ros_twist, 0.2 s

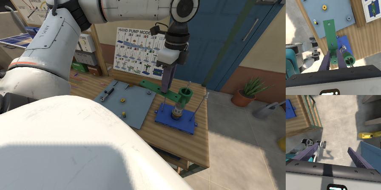R 337 -381 367, 0 0 -100, 0 -100 0, 128. L 426 214 270, 0 0 -100, 99 13 -1, 24. Base. Head 45 46. Camera 128 57 551, 50 49 -71, 70 -71 0

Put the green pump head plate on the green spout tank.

right_twist: {linear: {x: 0.000, y: 0.000, z: 0.000}, angular: {x: 0.00, y: 0.00, z: 0.00}}
right_gripper: {position: 0.128}
left_twist: {linear: {x: 0.086, y: -0.133, z: 0.189}, angular: {x: 0.01, y: 0.01, z: 0.54}}
left_gripper: {position: 0.000}
cmd_vel: {linear: {x: 0.000, y: 0.000}, angular: {z: 0.00}}
head: {pan: 0.00, tilt: 0.00}
